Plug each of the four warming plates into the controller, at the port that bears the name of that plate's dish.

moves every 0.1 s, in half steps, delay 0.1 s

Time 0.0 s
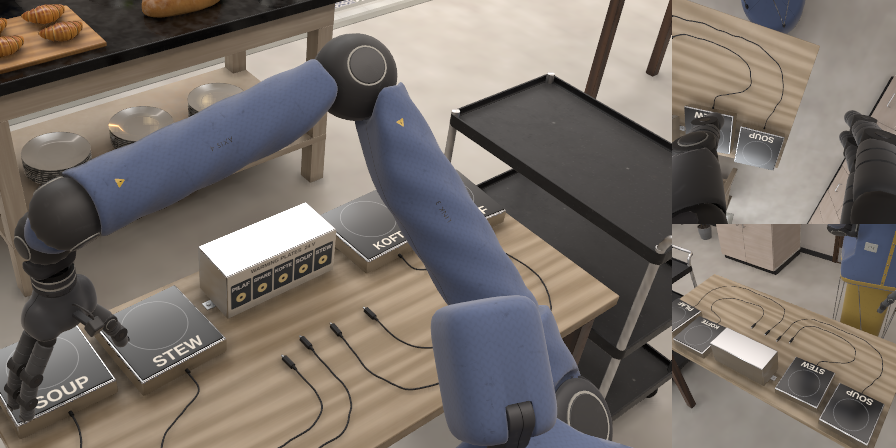C540 R421759463500600500435500424152t500408677i515590678m485590678e520654508

R501498496
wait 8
R502498499t500501500i500499500m500499500
R513504512t500509500i500491500m500491500
R525510528t500512500i500488500m500488500
R542518548500502500500t500511499i500489499m500489499
R556522563t500508499i500490499m500490499e550512557
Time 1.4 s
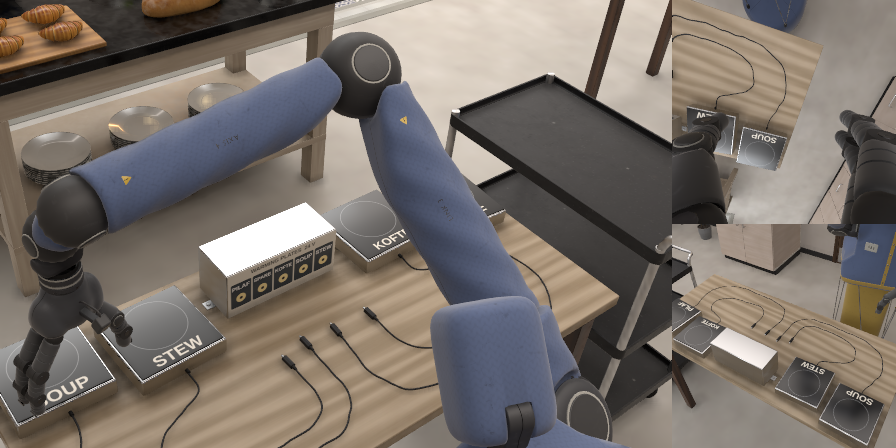C540 R423760466500600500436500424142t500417677i515581679m485581679e523654511

R564526572500502500500t500506500i500489500m500489500e559512560
R565526574t500506500i500488500m500488500e561514560
R565526574t500506500i500488500m500488500e562518558
R564526572502502499500t500507500i500488500m500488500e560520556
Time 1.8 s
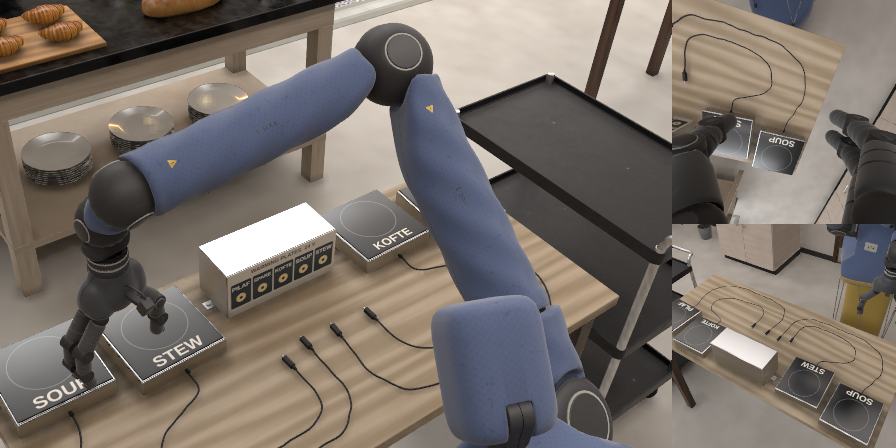C540 R437766482500600499434499425119t500426677i515568678m485568678e536657524

R563528574t500508500i500488500m500488500e563522555
R563528574500502500500t500509500i500488500m500488500e566522551
R563526574500502500500t500509500i500488497m500488497e567522547
R565526574t500509500i500488492m500488492e566522543
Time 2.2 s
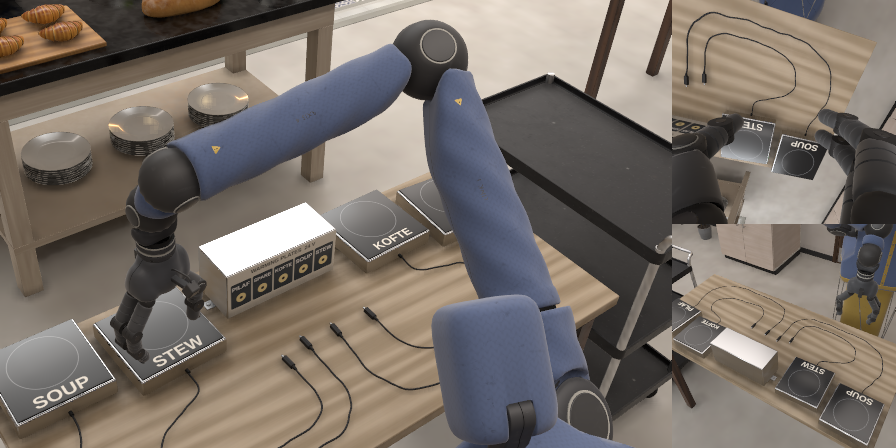C540 R451773499500600499433499425095t500436677i515553678m485553678e551661536

R565526574502502499500t500509500i500487486m500487486e567524541
R563526573t500510500i500488486m500488486e568526539
R563528573501502498500t500511495i500490490m500490490e568528537
R565528574501502498500t500512490i500490496m500490496e571530536
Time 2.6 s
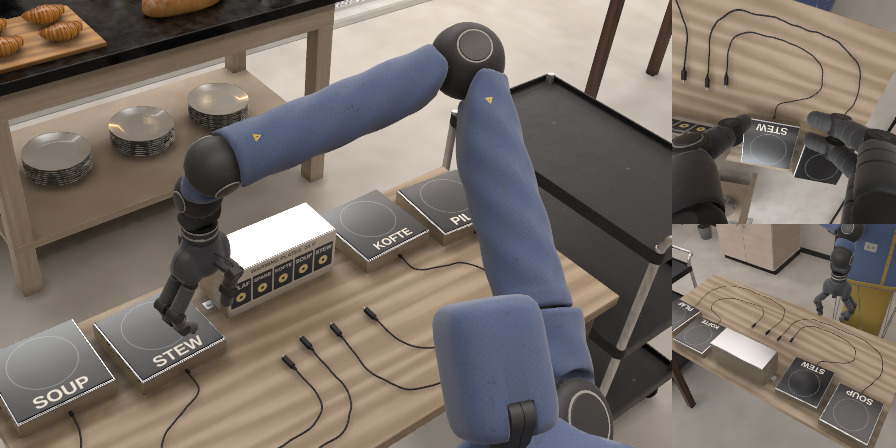C540 R465779516500600500432500426066t500447677i515535664m485535664e567666546

R565528574502504501500t500512486e571530534
R563526573t500513487i500495500m500495500e570530530
R563526573t500510492i500496500m500496500e567532527
R563526573501502498500t500507496i500497500m500497500e566534524
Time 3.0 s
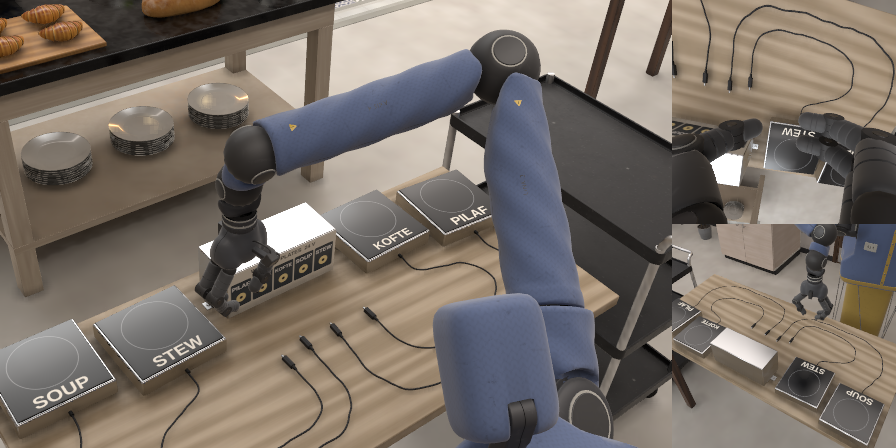C540 R479786533499600499431499428039t500464662i515526660m485526660e584672553

R563528573t500505499e566536524
R562534571502502499500t500504500e562538523
R558544565t500503500e554540521
R550554557502502499500t500505499i500497499m500497499e544542520
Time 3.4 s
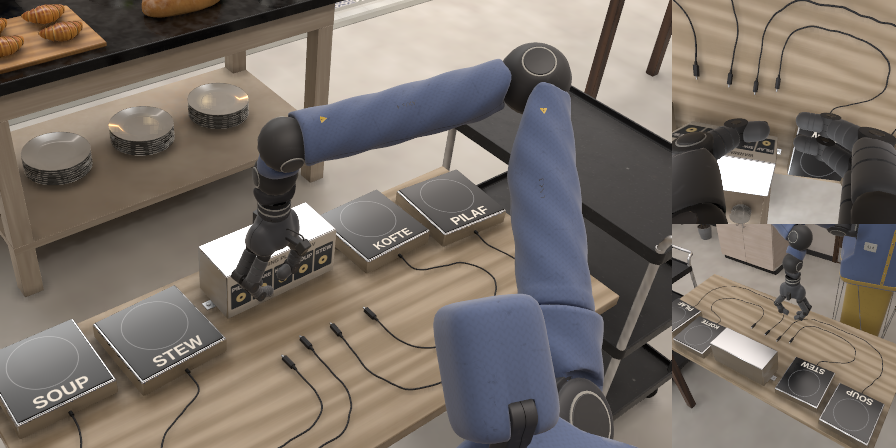C540 R493794550500600499430499428028t500472659i515523660m485523660e599679558

R541564546t500503500i500499500m500499500e533544521
R531570535502502501500t500503499i500497499m500497499e521546521
R522578523t500500501i500501500m500501500e511544520
R514580515e500550521
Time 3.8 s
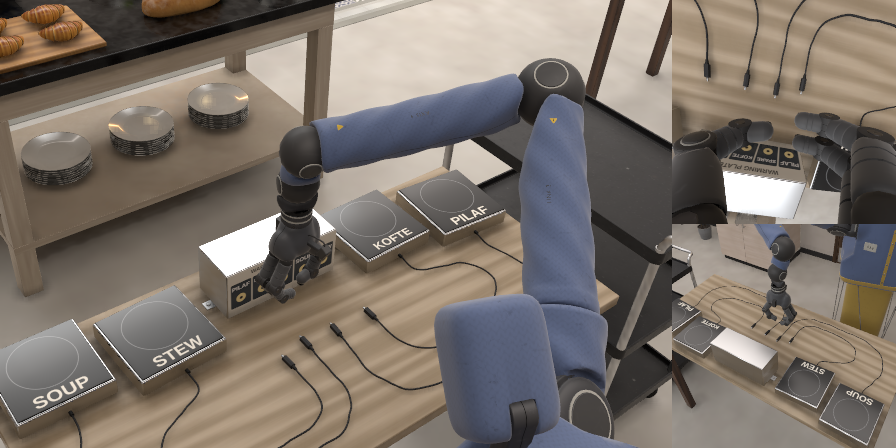C540 R503808561500600499429500429023t500476658i515521660m485521660e606688562

R507578504e498568527
R502568501e496570526
R501548498
R501528496
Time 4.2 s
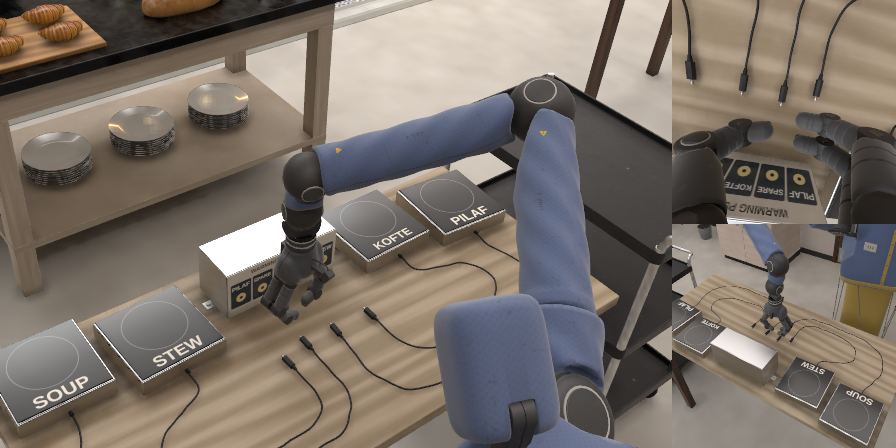C540 R505825563500600500429500429024t500476659i515522660m485522660e605700567

R502510494
hold
hold
hold
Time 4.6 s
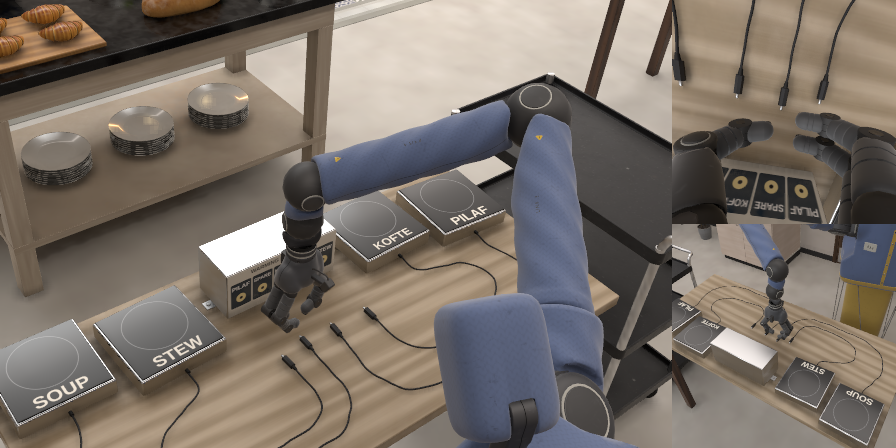C540 R505830563500600500429500429024t500476659i515522660m485522660e605703568

hold
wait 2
R499494496
hold
hold
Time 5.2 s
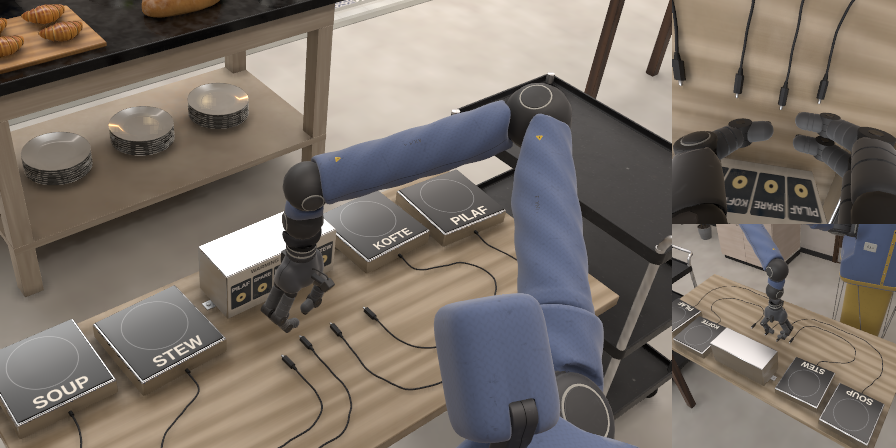C540 R505829563500600500429500429024t500476659i515522660m485522660e605703568

hold
R509510490e508526507
R518526480e517544512
R526542475500498500500e517546512
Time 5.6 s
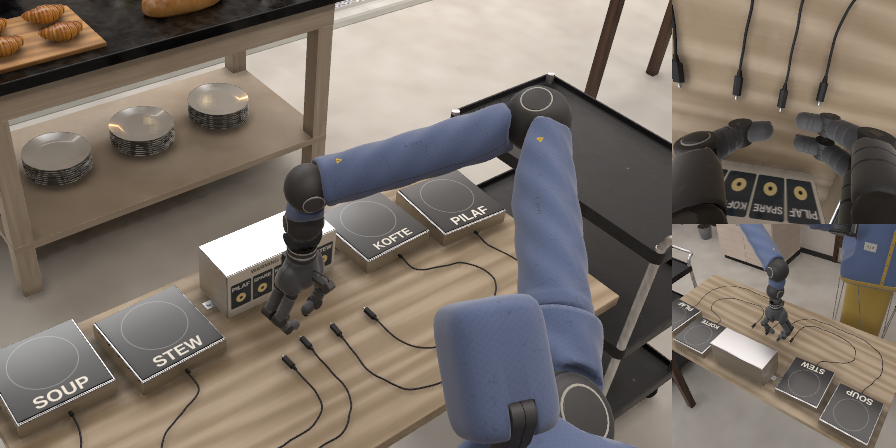C540 R506831562500600500429500429024t500476659i515522660m485522660e606704568

R527548473e514536508
R521546477e508530507
R513538483e500530506
R507532490
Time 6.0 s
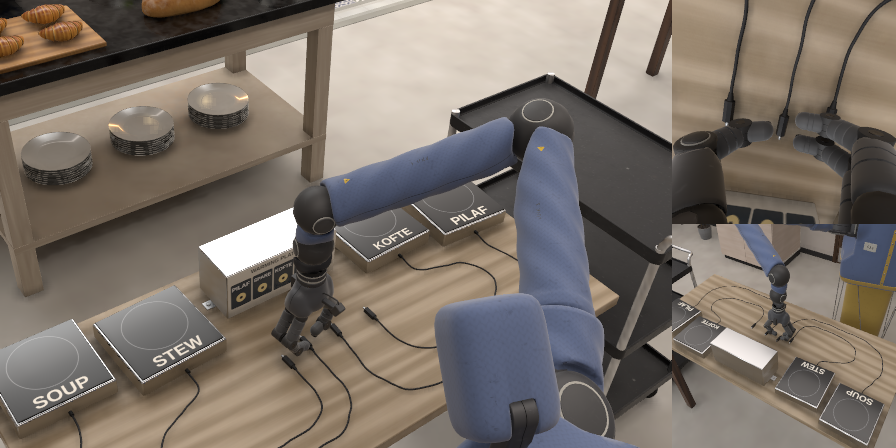C540 R511842557500600500430500429024t500476659i515522660m485522660e609712570

R504526493500500500500e502532507
R504514495e503526505
R501504496
hold
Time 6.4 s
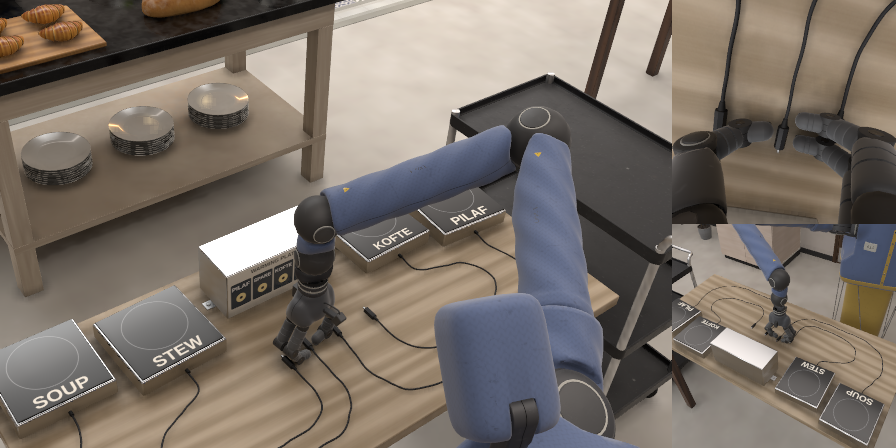C540 R512846556500600500430500429024t500476658i515522659m485522660e609717571

hold
hold
Ri500501501m500501501
Rt500501500i500500501m500500501
Rt500505501i500496501m500496501
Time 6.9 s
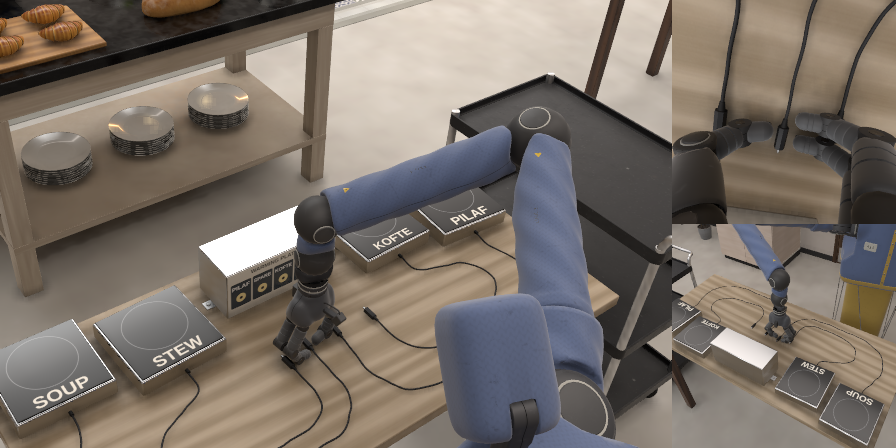C540 R511846556500600500430500429024t500476658i515522659m485522660e609717571

hold
Rt500504500i500496500m500495500
Rt500503500i500495500m500495500
Rm500495500
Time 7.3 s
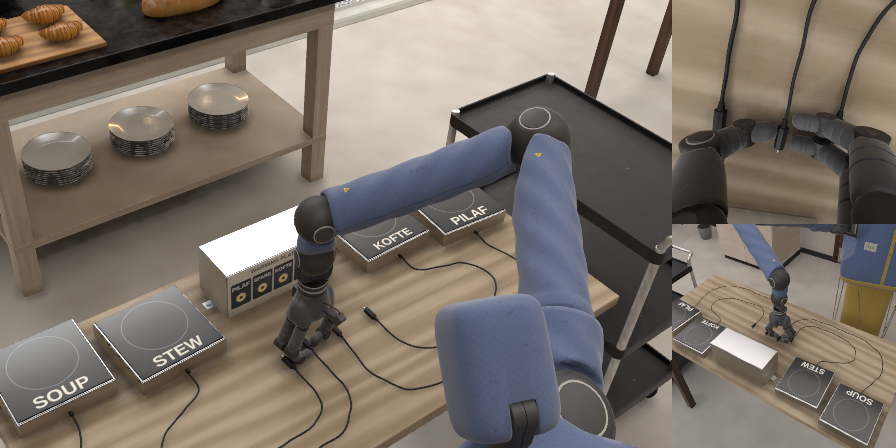C540 R511846556500600500430500429015t500481658i515518659m485518660e609717571

Rt500503501i500496501m500496501
Rt500503501i500496501m500496501
Rt500499501i500496501m500496501
Rt500498500i500499500m500501500
Rt500504498i500497498m500496498
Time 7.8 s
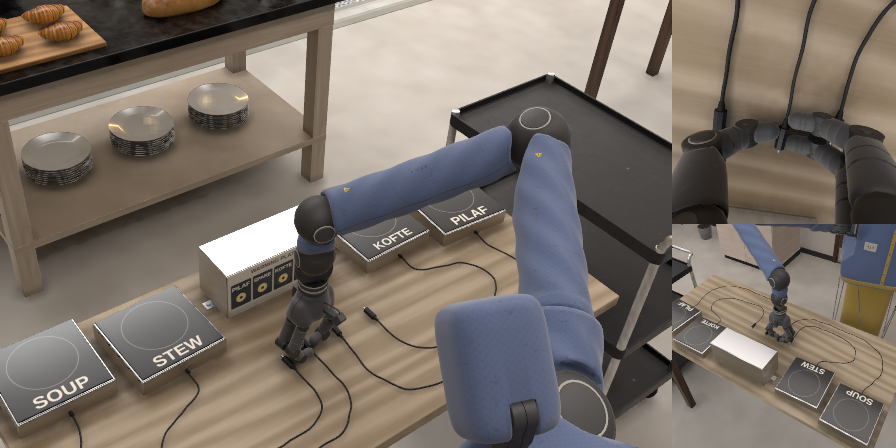C540 R511846556500600500430500429008t500482659i515513660m485513660e609717571

Rt500510496i500494497m500493497
R502502499t500513494i500491496m500490496
R515498500m500491496
R532492504
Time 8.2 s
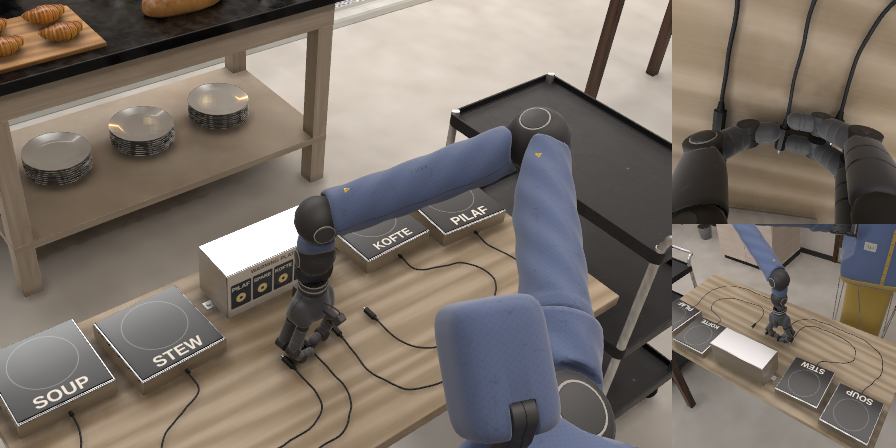C540 R512846556500600500430500429005t500485658i515513659m485513659e609717571

R543490511i500491496m500490496
R540492518m500490495
R532486520
R522470517
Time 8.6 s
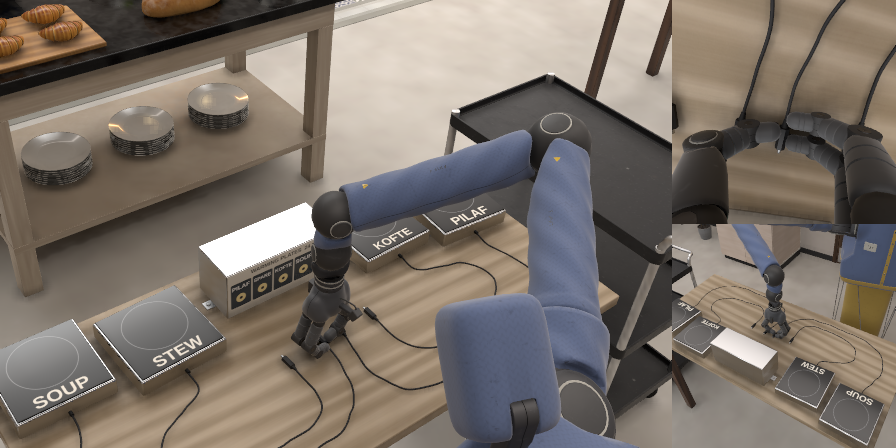C540 R520845560500600500430500429005t500485658i515512660m485512660e618719571

R509454519e517486493
R497442524e504476493
R489448545
R491466572
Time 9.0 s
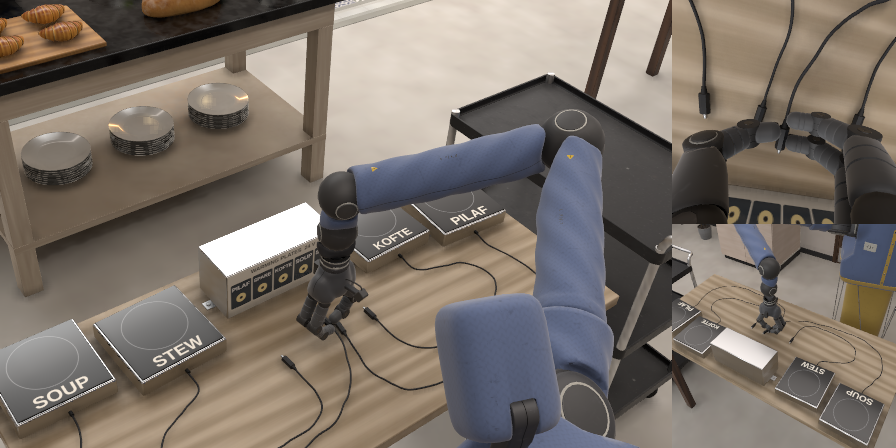C540 R521835565500600500430500429005t500485658i515512660m485512660e623716569

R492482588
R492490589e480498502
R485496577e472496504
R477504562e465500506
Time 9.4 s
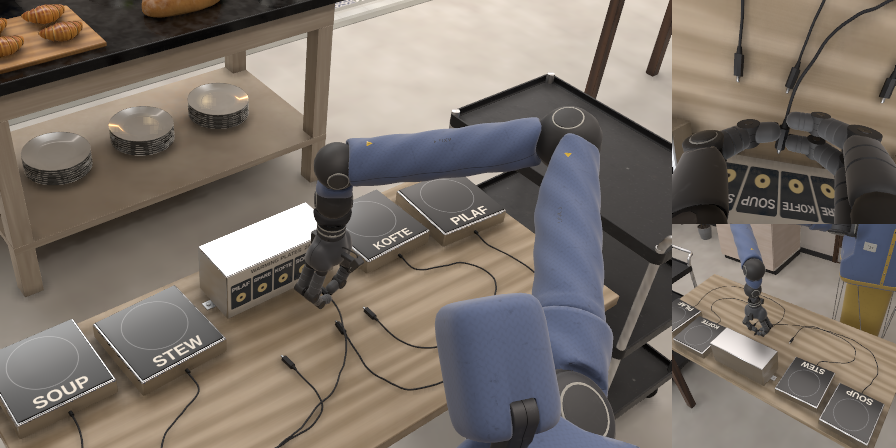C540 R519832584500600499430499429005t500485658i515512660m485512660e622714569

R479510542e467506507
R484508526e474504505
R490504512
hold
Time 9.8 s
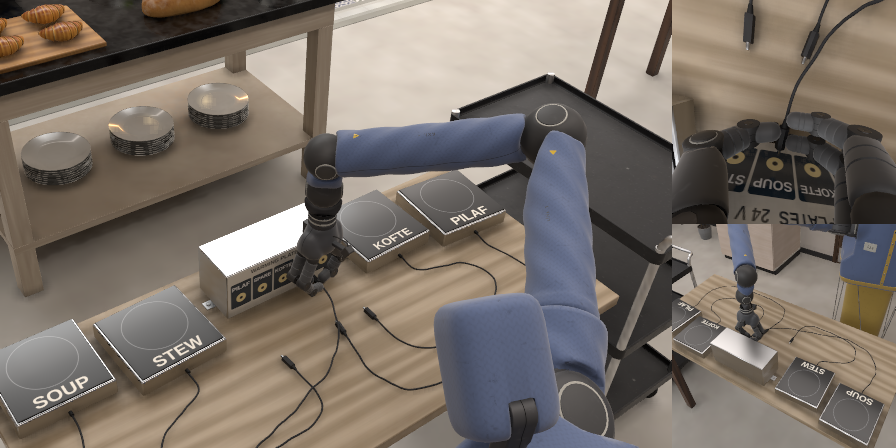C540 R515834593500600499430500429005t500485658i515512660m485512660e615714570

hold
hold
hold
R494498507t500513493i500489495m500488494
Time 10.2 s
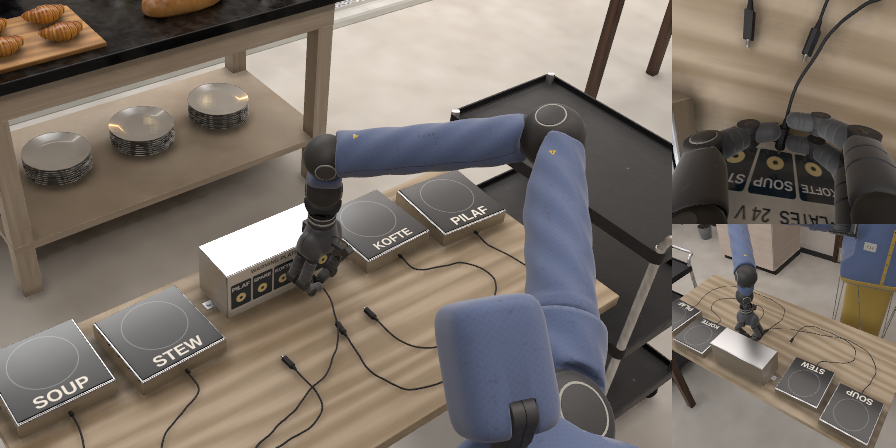C540 R515835594500600500430500429005t500485658i515512660m485512660e615714570

R489498515t500517490i500486493m500485492
R487498517t500518489i500485492m500484491
R487496515
R488496511
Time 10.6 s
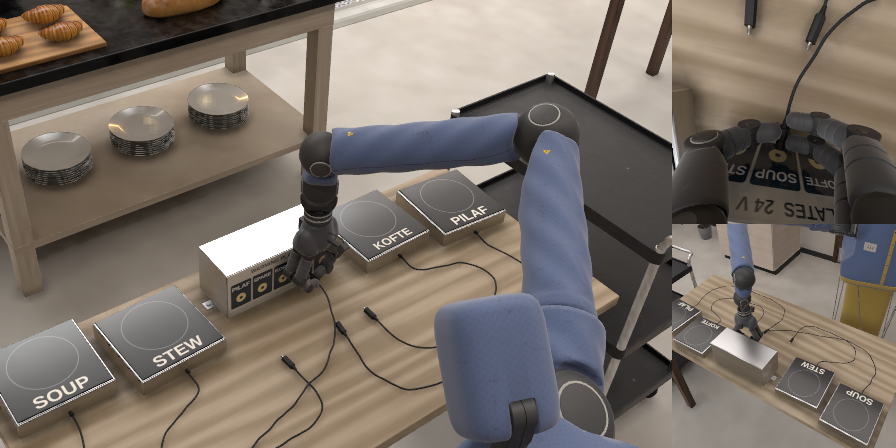C540 R512835597500600500430500429004t500486658i515512660m485512660e612714570

R490494512502498501500
R488494513m500484491
R486494512
R489496509
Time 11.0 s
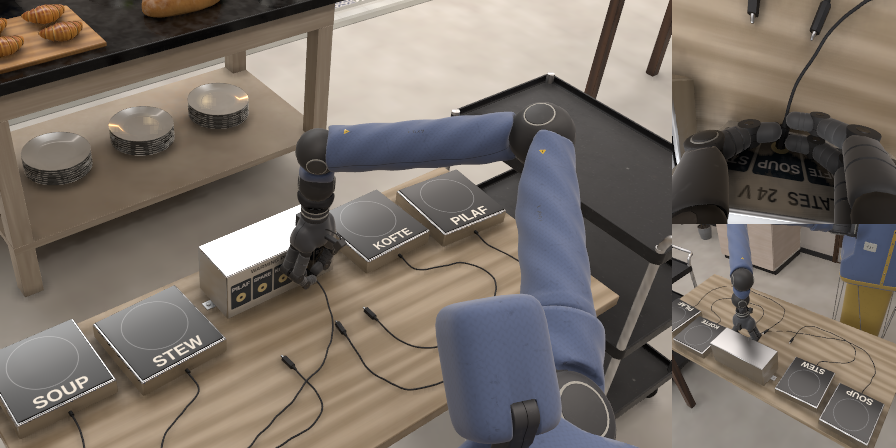C540 R511835600500600500430500428004t500486658i515512660m485512660e610714570

hold
hold
hold
R498496501500500500500t500516490i500487492m500486492
R501496496t500506495i500496496m500495496
